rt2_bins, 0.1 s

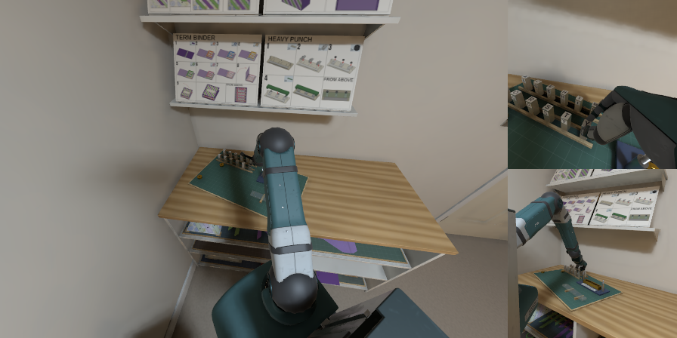R 700 -236 68, 41 27 -87, 56 -83 0, 2, tips 15 35 124, 16 61 125, 6 44 69. Base. Head -30 43. Camera 12 132 770, 63 -36 -69, -50 -87 0

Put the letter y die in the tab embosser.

0 126 119 130 128 128 124 255 128 128 128 128 128 128 128 128 126 128 128 128 128 128
